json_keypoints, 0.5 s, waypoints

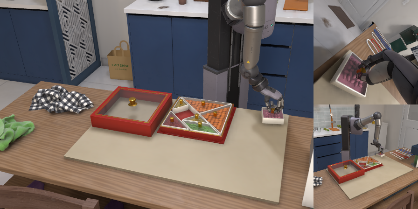R 363 -221 59, 5 4 -100, 84 54 6, 8, tips 12 26 105, 20 46 106, 5 47 105, -8 34 54. Base. Camera 1122 -1307 852, -71 48 -51, 59 81 -6
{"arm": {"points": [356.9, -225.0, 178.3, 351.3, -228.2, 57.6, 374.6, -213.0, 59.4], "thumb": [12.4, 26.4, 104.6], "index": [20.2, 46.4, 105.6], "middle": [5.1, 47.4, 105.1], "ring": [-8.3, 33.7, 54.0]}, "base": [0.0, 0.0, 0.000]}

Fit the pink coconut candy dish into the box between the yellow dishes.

{"arm": {"points": [287.1, -299.8, 242.7, 284.5, -300.2, 122.3, 303.5, -294.0, 123.6], "thumb": [13.0, 34.9, 102.2], "index": [19.2, 40.9, 104.2], "middle": [5.2, 43.9, 103.0], "ring": [-8.3, 33.8, 50.3]}, "base": [0.0, -0.1, 0.000]}
